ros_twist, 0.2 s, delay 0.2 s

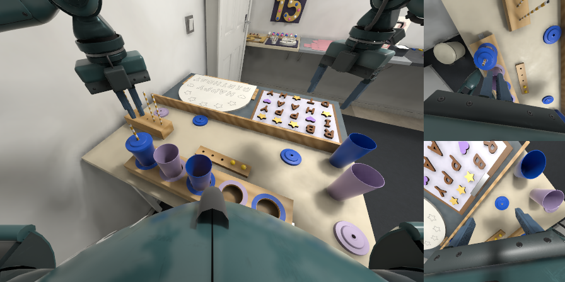R 472 -328 1084, 1 0 -100, -87 -50 0, 88. L 397 188 1084, 0 -2 -100, 51 -86 1, 10. Base. Head 0 48. Camera 108 0 1296, 67 0 -74, 0 -100 0

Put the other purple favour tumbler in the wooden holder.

right_twist: {linear: {x: 0.000, y: 0.000, z: 0.000}, angular: {x: 0.00, y: 0.00, z: 0.00}}
right_gripper: {position: 0.088}
left_twist: {linear: {x: 0.000, y: 0.000, z: 0.000}, angular: {x: 0.00, y: 0.00, z: 0.00}}
left_gripper: {position: 0.010}
cmd_vel: {linear: {x: -0.015, y: 0.017}, angular: {z: -0.22}}
head: {pan: 0.00, tilt: 0.00}
